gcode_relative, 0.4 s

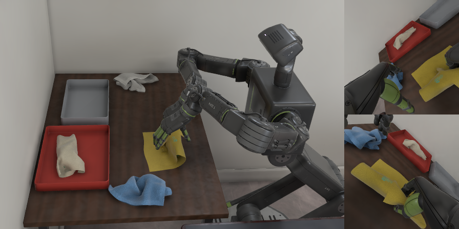R 410 -42 863, -13 1 -99, 99 11 -12, 19, tips 16 24 126, 22 60 127, 4 56 126, -13 52 123, -28 50 109. L 442 125 951, -10 0 -100, -100 -1 10, 96, tips 15 10 124, 21 -102 125, 4 -104 126, -13 -105 122, -28 -103 103. Base. Camera 640 1392 1935, -12 -82 -56, -99 11 6

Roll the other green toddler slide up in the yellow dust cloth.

T1 G91 G1 X2.0 Y0.5 Z-2.5 A0.0 B9.9 C0.1 S3.9
